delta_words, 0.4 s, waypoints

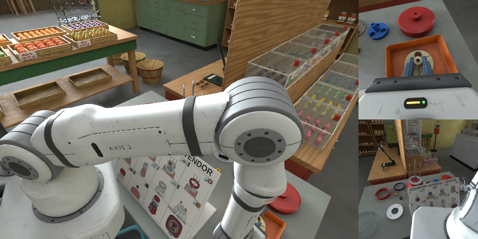R 269 683 300, 58 67 47, 62 1 -78, 21. Base. Camera 722, 1 63 78, 100 -2 0

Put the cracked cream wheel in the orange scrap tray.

R down 6 tipaway 0 open 15 B500500500
